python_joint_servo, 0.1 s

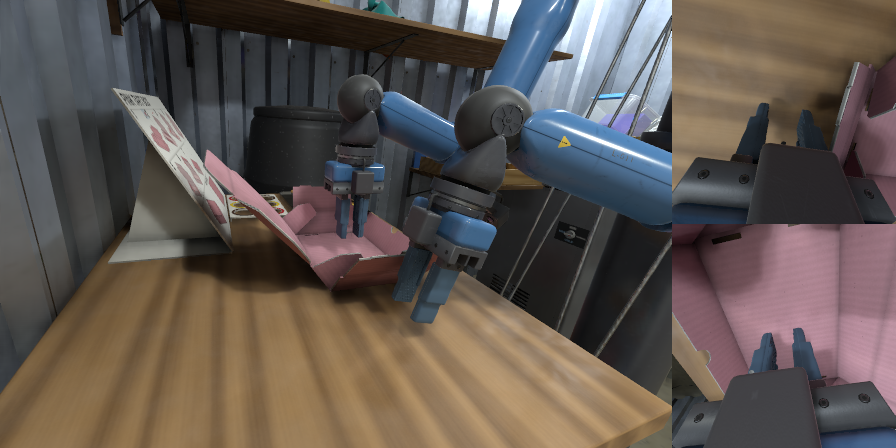R joints -17 15 92 0 -107 -82, 504 -87 874, -1 0 -100, 99 16 -1, 22. L joints -16 -1 108 -6 -92 23, 471 129 858, 26 3 -97, 15 -99 1, 35. Torso joints 718. Base. Camera 645 437 1068, -20 -92 -32, -98 19 7
right.servo_j([-0.294, 0.258, 1.605, 0.003, -1.868, -1.438])
right.gripper.move(0.022)
left.servo_j([-0.272, -0.019, 1.878, -0.097, -1.610, 0.409])
left.gripper.move(0.035)
torso.move(0.718)
base.move(0.000, 0.000, 0.000)

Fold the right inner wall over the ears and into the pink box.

right.servo_j([-0.295, 0.258, 1.603, 0.004, -1.866, -1.437])
left.servo_j([-0.307, -0.095, 1.904, -0.178, -1.439, 0.453])
